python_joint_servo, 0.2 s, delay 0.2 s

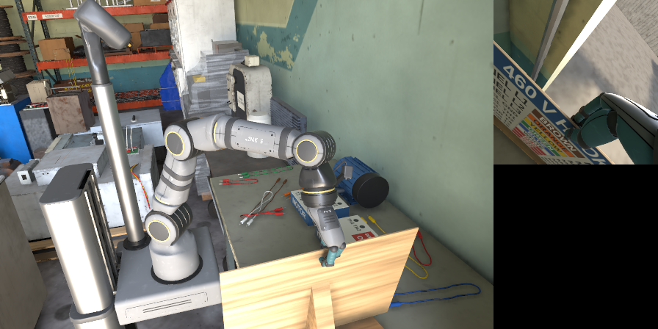R joints 32 14 -16 77 -9 76 44, 364 -325 316, -1 32 -95, 1 -95 -32, 0, tips 12 34 104, 18 44 105, 3 45 105. Torso joints 585. Base. Camera 112 -825 764, 19 89 -41, 97 -23 -6
arm.servo_j([0.550, 0.252, -0.278, 1.347, -0.155, 1.323, 0.773])
arm.gripper.move(0.000)
arm.move_thumb(0.012, 0.034, 0.104)
arm.move_index(0.018, 0.044, 0.105)
arm.move_middle(0.003, 0.045, 0.105)
torso.move(0.585)
base.move(0.000, 0.000, 0.000)

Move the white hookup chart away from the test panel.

arm.servo_j([0.612, 0.351, -0.291, 1.290, -0.108, 1.271, 0.707])
arm.gripper.move(0.001)
arm.move_thumb(0.018, 0.069, 0.081)
arm.move_index(0.015, 0.018, 0.090)
arm.move_middle(0.004, 0.033, 0.098)
base.move(0.000, 0.000, 0.001)
